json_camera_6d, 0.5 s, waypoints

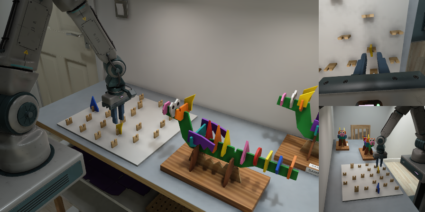R -163 51 1103, -2 86 50, -60 39 -69, 24. Base. Camera 653, -2 -88 -48
{"arm": {"position": [-0.163, 0.051, 1.103], "rotation": [0.797, 0.314, -0.516, -0.604, 0.393, -0.693], "gripper": 0.024}, "base": [0.000, 0.000, 0.000]}

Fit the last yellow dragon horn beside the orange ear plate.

{"arm": {"position": [-0.163, 0.075, 1.118], "rotation": [0.797, 0.314, -0.516, -0.604, 0.392, -0.694], "gripper": 0.024}, "base": [0.000, 0.000, 0.000]}
